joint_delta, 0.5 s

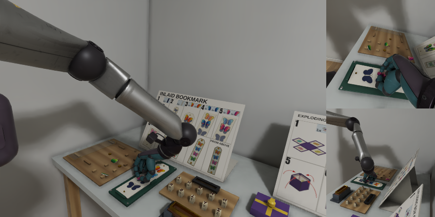R joints -2 103 -54 62 -74 -89 63, 508 -92 10, -36 21 -91, 57 82 -4, 3, tips 18 33 107, 19 58 108, 7 44 67, -10 41 60, -22 40 55. Torso joints 873. Base. Camera -6 -306 423, 93 25 -26, 27 -96 4

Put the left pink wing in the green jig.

R501502499492498504509507t500496499i499505500m500500499r500500500l500500500 B500500500
